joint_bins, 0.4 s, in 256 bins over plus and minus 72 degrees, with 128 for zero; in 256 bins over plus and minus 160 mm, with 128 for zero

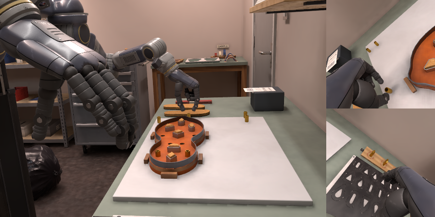R joints 85 69 -48 102 71 -97 2, 418 -442 215, 0 0 -100, 100 0 0, 96, tips 15 -12 123, 21 106 124, 4 106 125, -13 107 122, -28 104 102. L joints 82 62 -90 116 46 -70 33, 452 294 57, 0 0 -100, -100 0 0, 11, tips 15 -28 125, 15 -66 125, 7 -43 74, -10 -40 66, -22 -39 60. Torso joints 572. Base. Camera 593 -780 331, -20 95 -24, 98 20 -6

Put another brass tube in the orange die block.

128 128 128 128 128 128 128 255 128 128 128 128 128 128 128 128 128 128 128 128 128 128 128 129 126 126 127 126 130 127 30 128 128 128 128 128 128 128 128 128 128 128 128 128 128 128 128 128 128 128
